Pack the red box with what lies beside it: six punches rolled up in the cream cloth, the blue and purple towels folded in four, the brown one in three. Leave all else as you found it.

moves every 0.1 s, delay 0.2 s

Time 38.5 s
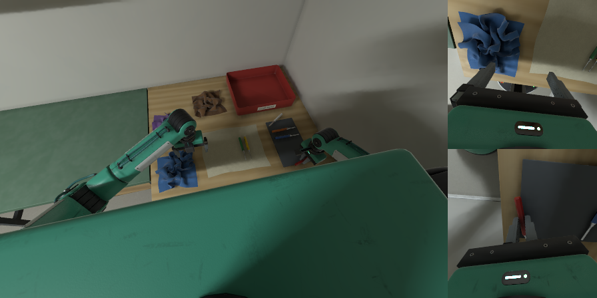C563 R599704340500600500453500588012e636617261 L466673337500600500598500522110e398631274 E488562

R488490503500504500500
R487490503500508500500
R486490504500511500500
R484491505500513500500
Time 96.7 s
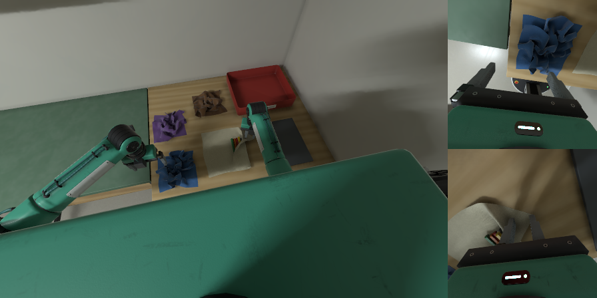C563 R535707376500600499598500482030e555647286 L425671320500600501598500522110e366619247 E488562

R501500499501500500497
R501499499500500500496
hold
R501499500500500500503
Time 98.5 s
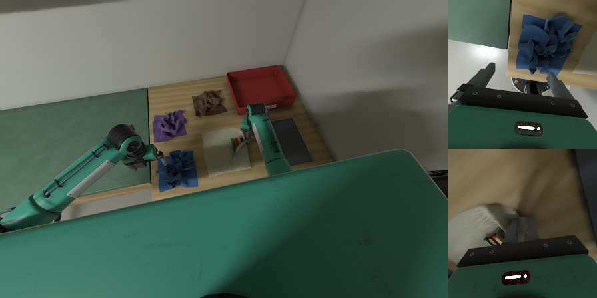C563 R535708377500600500598500482017e554647286 L425671320500600501598500522110e366619247 E488562

R499502498500500500497
R499502499
R499502499
R498502498500500501495
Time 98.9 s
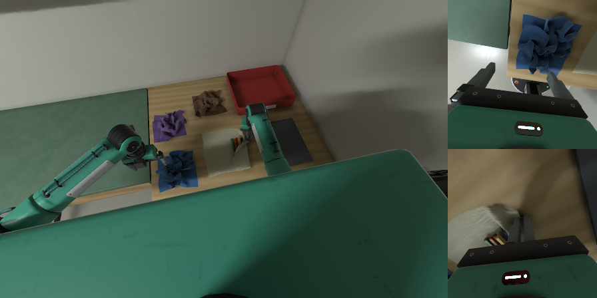C563 R535708377500600501598500482007e554647286 L425671320500600501598500522110e366619247 E488562

hold
hold
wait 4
R500497499499500498500
R499495499499500496500
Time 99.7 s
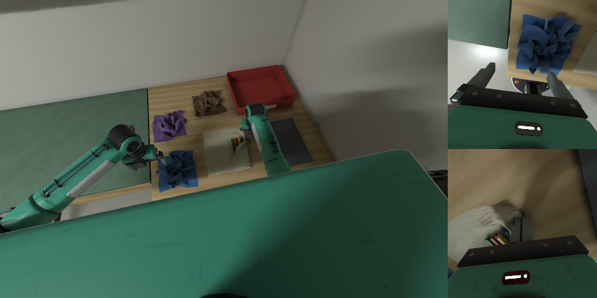C563 R534708377500600501598500482002e554647286 L425671320500600501598500522110e366619247 E488562

R498491500499499495500
R497487499499499495500
R496485500499500494500
R494485500499500493500
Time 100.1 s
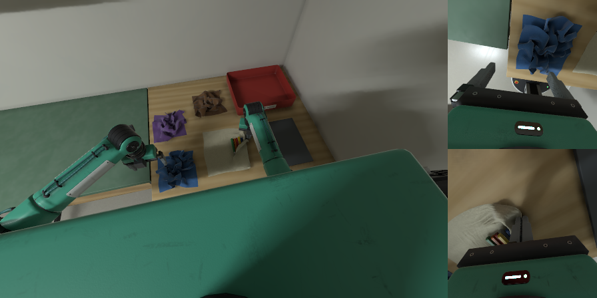C563 R533706377505600499598495482002e553647287 L425671320500600500598500522110e366619247 E488562

R491485501499499492500
R490485502498499491500
R488486503498499490500
R486487503498499490500
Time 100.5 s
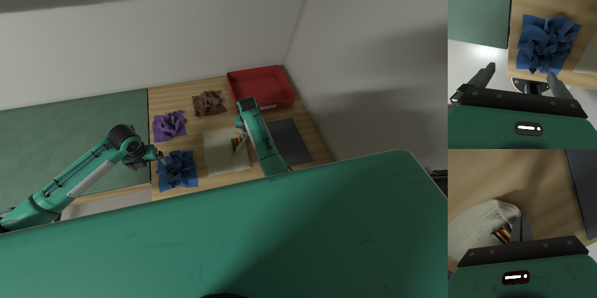C563 R531700377515599498597485483002e550645290 L425670320500600501598500522110e366619247 E488562

R484489504499499490500
R482491504499499490500
R482494504498500490500
R481497505498500491500
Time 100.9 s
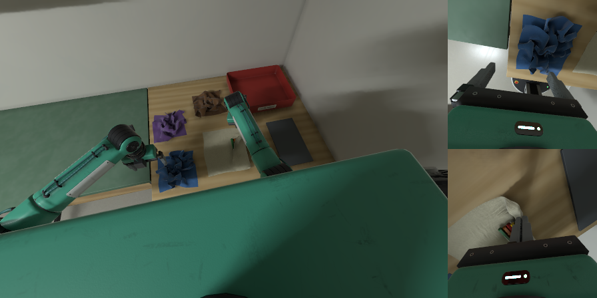C563 R524695379529596496594471485002e545642296 L425671320500600501598500522110e366619247 E488562

R481500506499499491500
R481502505499499491500
R484505504499499491500
R485507504499499491500
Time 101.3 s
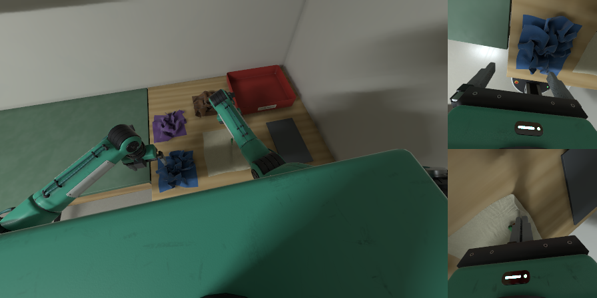C563 R517694381541591494590459486002e536636303 L425671320500600501598500522110e367619247 E488562

R488509503499499492500
R489510503499500493500
R492511503499500494500
R494509501499499495500
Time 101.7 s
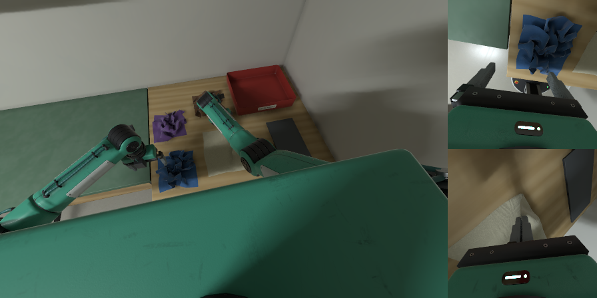C563 R509697383555584493583445488002e527627311 L425671320500600501598500522110e367619247 E488562

R498505498499499497500
Re484467519
R503499497500500500500
hold
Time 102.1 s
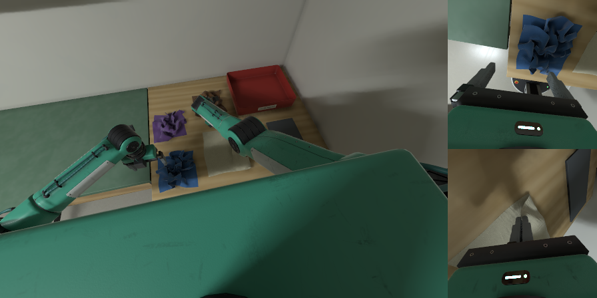C563 R507702385561579492578439490002e518612320 L425671320500600501598500522110e367619247 E488562

hold
hold
hold
hold
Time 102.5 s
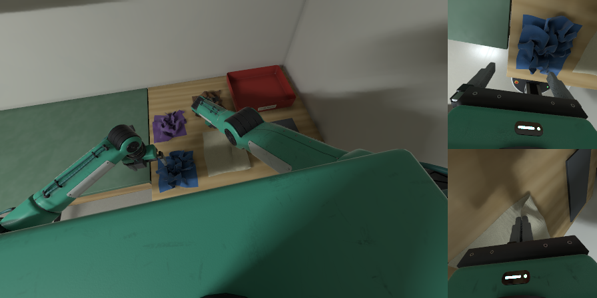C563 R506702385561579492578438490002e515607323 L425671320500600501598500522110e367619247 E488562

R502497497500500500512
hold
hold
hold
hold
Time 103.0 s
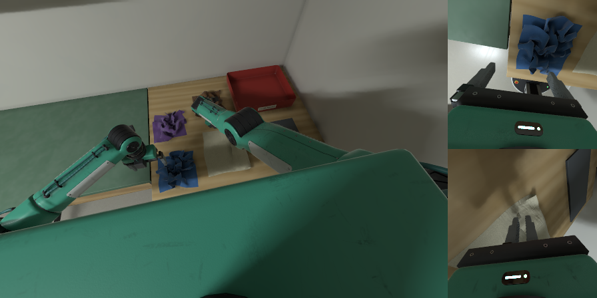C563 R506702385561579492578438490014e515607323 L425671320500600501598500522110e367619247 E488562

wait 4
R498499497500499502500e507517491
R495498496500498504500e514534481
R494497493500497506500e515535477
R493494493500497507500e511525480
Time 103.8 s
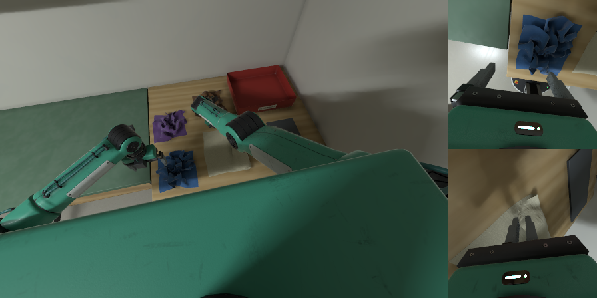C563 R505702384560580492579440491014e516610322 L425671320500600500598500522110e367619247 E488562

R490492492500496508500
R491491492500495509500
R495489490500495510500
R499488488499495511500
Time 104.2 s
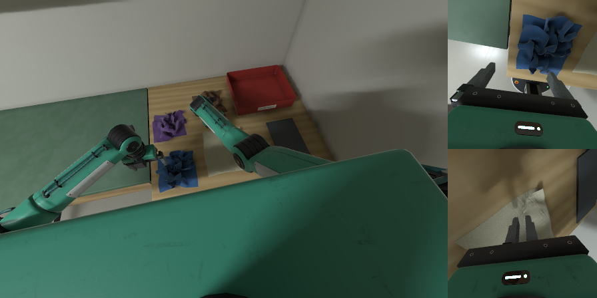C563 R501700382551586495586449495014e522624311 L425671320500600501598500522110e367619247 E488562

R504487486499495511500
R509488486500494511517
R513491486500494511500
R514492487499494511532
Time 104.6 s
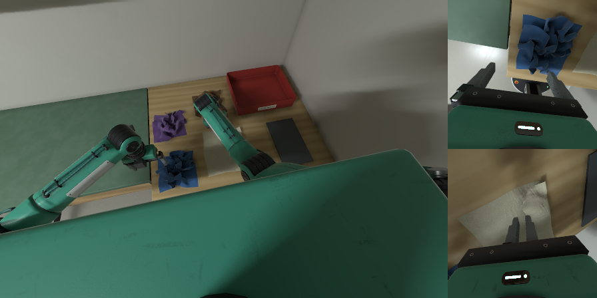C563 R501695377537593498593463503014e529635301 L425671320500600500598500522110e367619247 E488562

R516494488499494511500
R516495488499494512517
R517496488500495511500
R516496489500495510514
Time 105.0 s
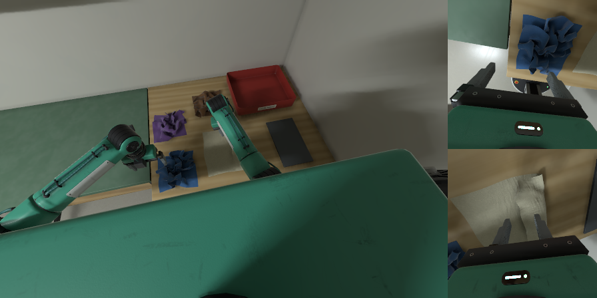C563 R507692372521598500597479512059e538643291 L425671320500600500598500522110e367619247 E488562

R516498490499495510500
R514499491499495509512
R514499492500497507500
R512499492500498504507
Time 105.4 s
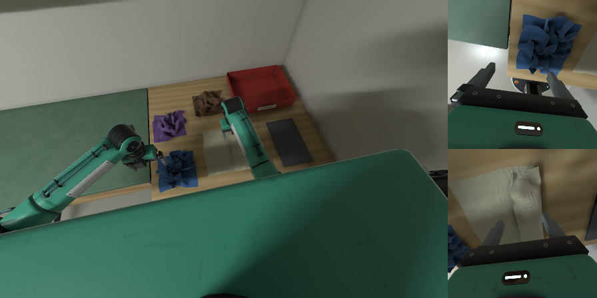C563 R513691368505600500598495519090e545647283 L425670320500600501598500522110e366619247 E488562

R510499493
R509499495
R505499497
hold
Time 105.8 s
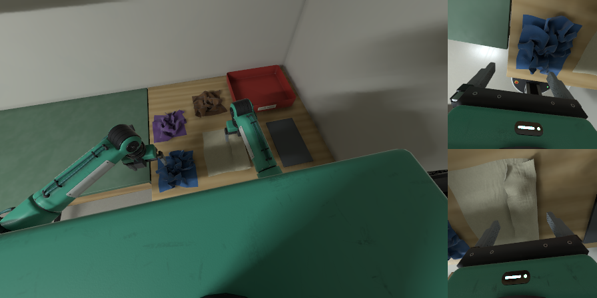C563 R517690365500600500598500522099e550649279 L425671320500600501598500522110e366619247 E488562

hold
hold
R501504499
R500509498
R500514498
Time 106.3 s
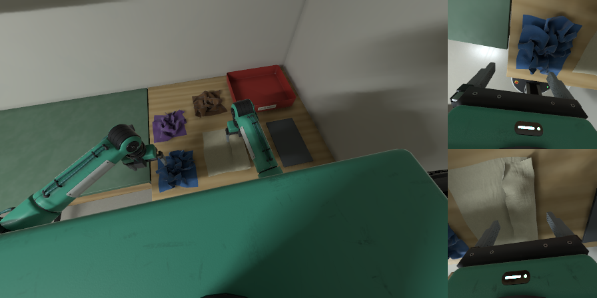C563 R518690364501600500598499522099e550649278 L425671320500600501598500522110e366619247 E488562

R499516498500500501497
R499518498
R498519498
R499519498
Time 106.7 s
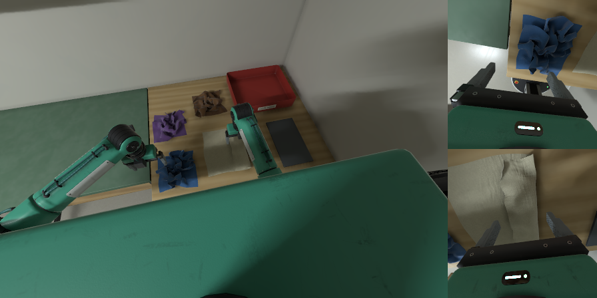C563 R518696364500600500598500522097e550649277 L425671320500600501598500522110e366619247 E488562

R499517498
R500514499
R500511499500501500497
R500506499
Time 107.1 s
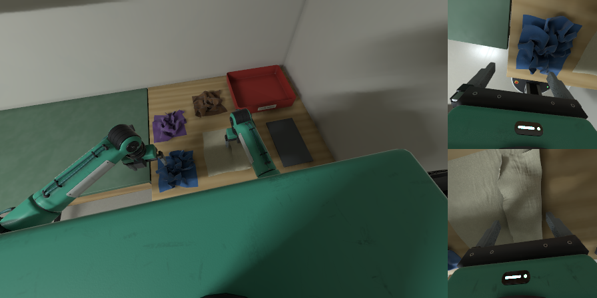C563 R517704363500600500598500522096e550650277 L425671320500600501598500522110e366619247 E488562

hold
hold
hold
hold
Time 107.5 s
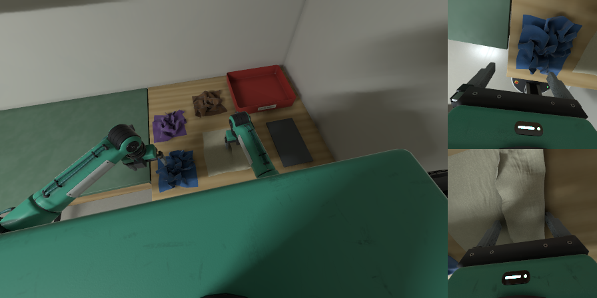C563 R516708363500600500598500521093e550650277 L425671320500600501598500522110e366619247 E488562

hold
hold
hold
R501499500
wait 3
R503499500500500500494
R504499500
R505499500500500501493
R504499500
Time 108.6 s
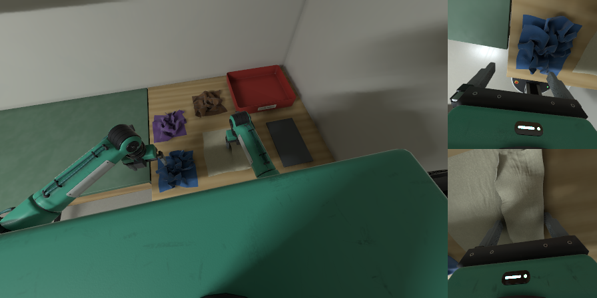C563 R517707363500600500598500521087e550650277 L425671320500600501598500522110e366619247 E488562

R504499500500500500494
R504499500
R505499500500500500494
R504499500
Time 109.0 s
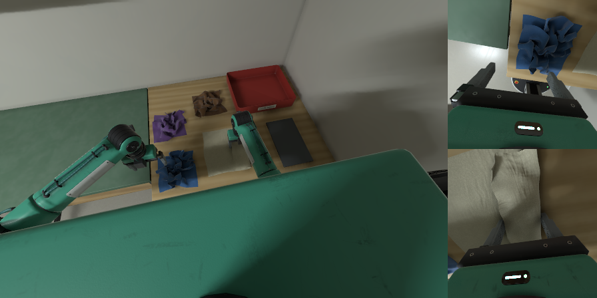C563 R518707364500600499598500521075e551650277 L425671320500600501598500522110e366619247 E488562

R504500500500500500493
R505500500
R506499500500500500493
R506500500
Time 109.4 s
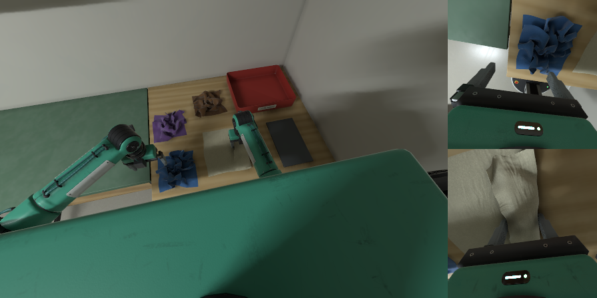C563 R520707364500600499598501521062e552650277 L425671320500600501598500522110e366619247 E488562

R505500501500500500493
R505499501
R504499500501500500493
R504499500
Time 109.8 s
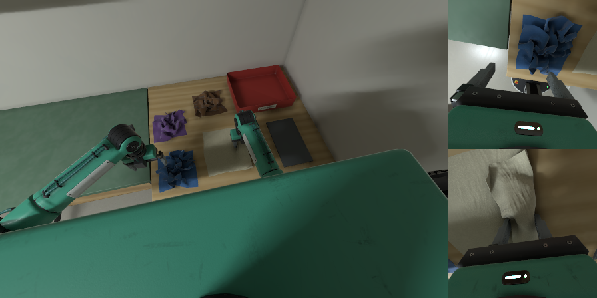C563 R522707364500600499598501521049e553650277 L425671320500600501598500522110e366619247 E488562

R504501499500500500497
hold
hold
hold
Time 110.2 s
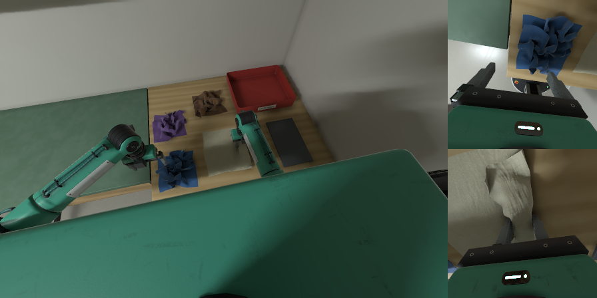C563 R523707365499600500598501521040e553650277 L425671320500600501598500522110e366619247 E488562

hold
R502500500500500500496
R504500501501499500500
R505500501501499499494
R505500500
hold
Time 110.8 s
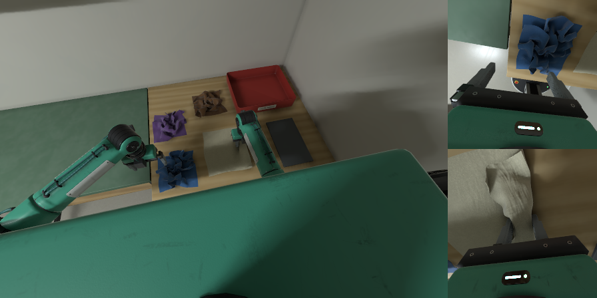C563 R523707365499600500598501522038e554650277 L425671320500600501598500522110e367619247 E488562

R503501499
R503501499500500500494
hold
hold
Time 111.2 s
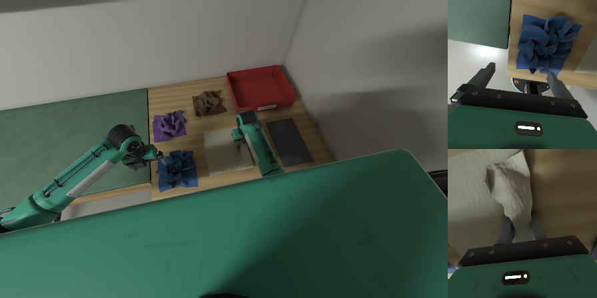C563 R524707365500600500598500522037e554650277 L425671320500600501598500522110e367619247 E488562

R501501499
hold
hold
hold
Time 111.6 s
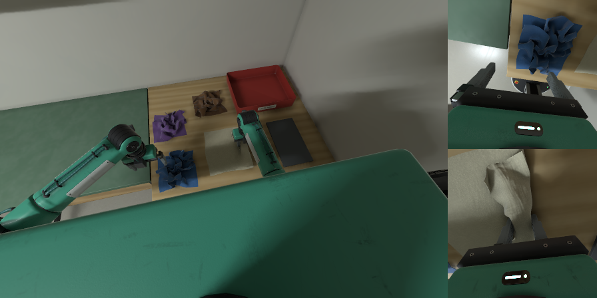C563 R524707365499600500598500522037e555650277 L425671320500600501598500522110e367619247 E488562

R501499499500500500500
hold
hold
hold
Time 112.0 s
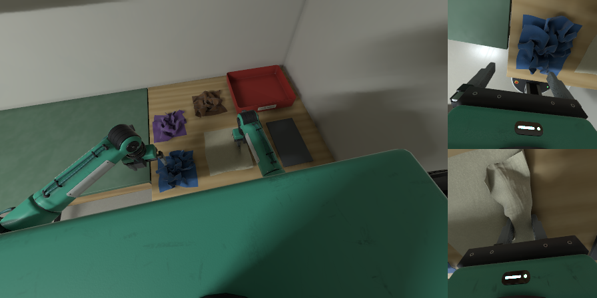C563 R524707365499600500598500522036e555650277 L425671320500600501598500522110e367619247 E488562

R501500499500500500510
R501500499500500500505
hold
hold
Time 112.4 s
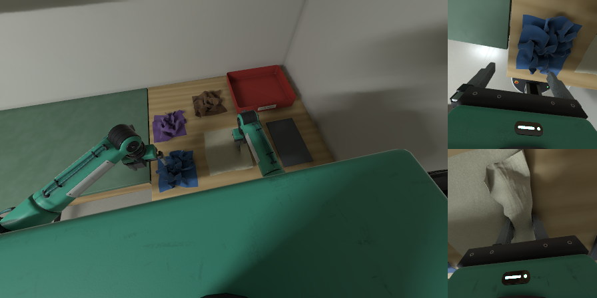C563 R525707365499600500598501522047e555650277 L425670320500600501598500522110e366619247 E488562

hold
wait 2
R501501499
hold
R501501499
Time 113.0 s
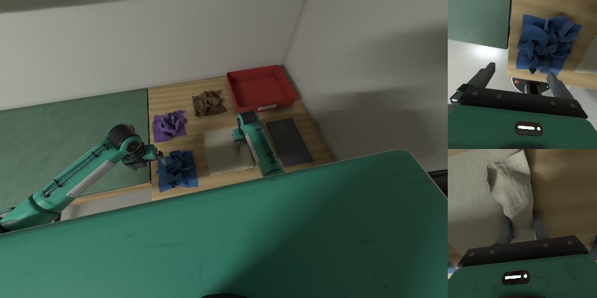C563 R524707365499600500598500522042e555650277 L425671320500600501598500522110e366619247 E488562

R501501500
hold
hold
R501500499500500500492
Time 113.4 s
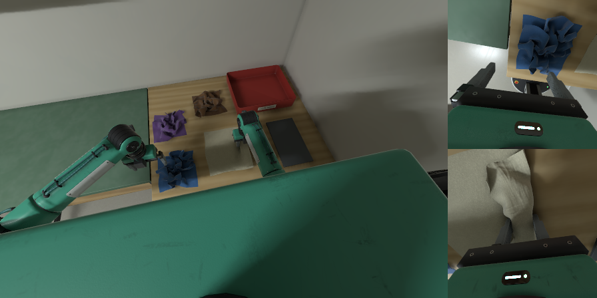C563 R524708365499600500598501522042e555650277 L425671320500600501598500522110e366619247 E488562

hold
hold
R501501499500500500492
hold
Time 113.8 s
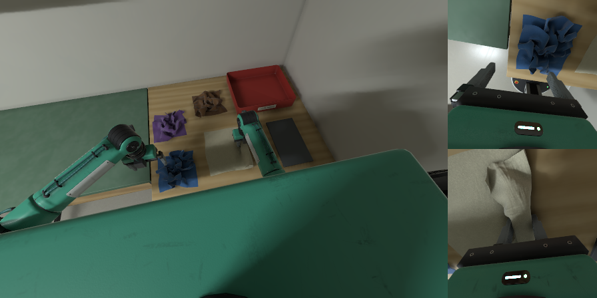C563 R524708365499600500598501522037e555650277 L425671320500600501598500522110e366619247 E488562

hold
hold
R501501499500500499492
hold
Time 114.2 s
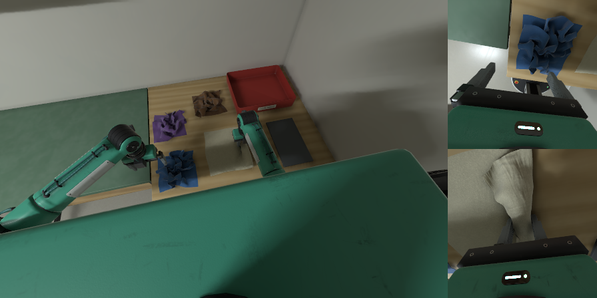C563 R524708365499600500598501522036e555650277 L425671320500600501598500522110e367619247 E488562

hold
hold
hold
R501500499500500500510
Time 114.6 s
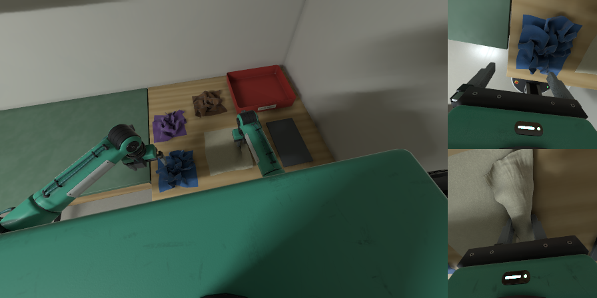C563 R524708365500600500598500522036e554650277 L425671320500600501598500522110e366619247 E488562

R500499499500500500507
R499499499
R498498499500500500504
R498498499
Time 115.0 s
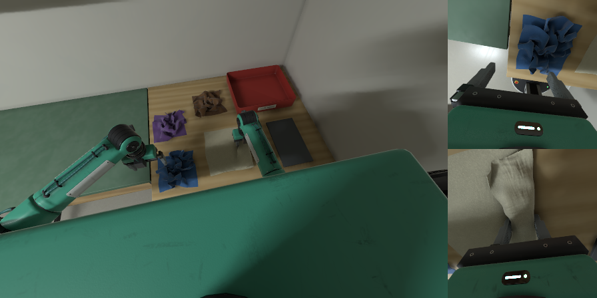C563 R524708365500600500598500522043e554650277 L425671320500600501598500522110e366619247 E488562

R498499499500500500507
R498499499
R498499499500500500505
R498499499
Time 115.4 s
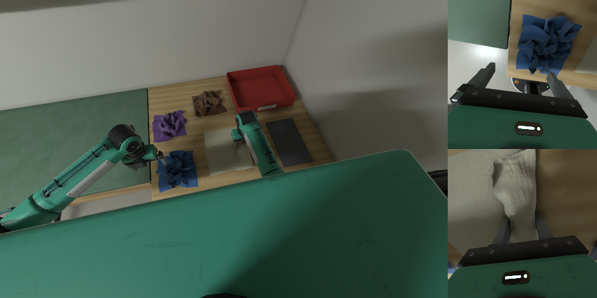C563 R523708365500600500598500522051e554650277 L425670320500600501598500522110e366619247 E488562

R498500499501500500505
R498500499
R499499498
R499499498
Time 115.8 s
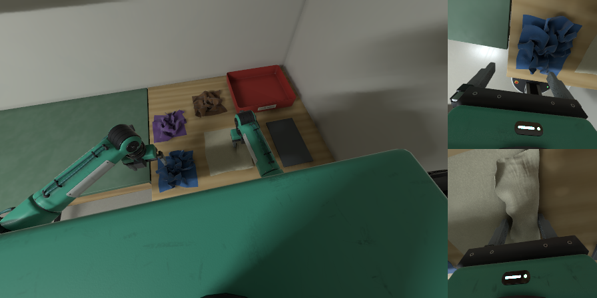C563 R522708365500600500598500522061e553650277 L425671320500600501598500522110e366619247 E488562

hold
hold
hold
hold
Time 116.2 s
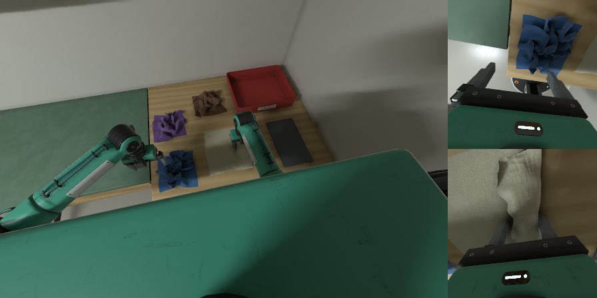C563 R521708364500600501598500522061e553650277 L425671320500600501598500522110e366619247 E488562

R501497500498500507500
R501494499497500514500
R502493498497500517500
R503493497497500516497
R504493496496500516500
